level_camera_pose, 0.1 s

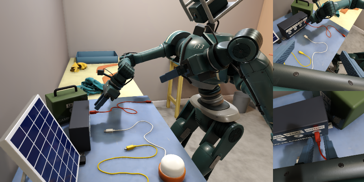R -172 398 778, -63 76 -14, -22 0 97, 25. L 130 175 561, -56 55 62, 76 2 65, 110. Base. Camera 490, 1 38 92, 100 -2 0
R457600444437576486478500597025 L532544390444555562576502565110 B500500500

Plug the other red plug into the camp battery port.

R457598450437576487479500598000
